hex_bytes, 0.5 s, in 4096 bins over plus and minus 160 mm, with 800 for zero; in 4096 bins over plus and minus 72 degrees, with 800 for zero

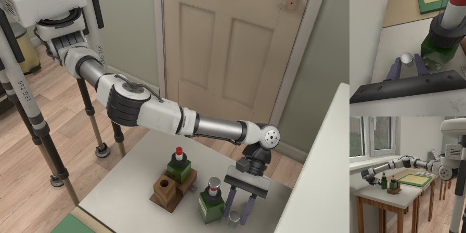R 149 739 350, -36 61 -71, -89 1 46, 36. Base. Camera 780, -1 72 69, 100 1 0

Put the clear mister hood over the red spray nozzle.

7FE7F8818800800800C88800800800
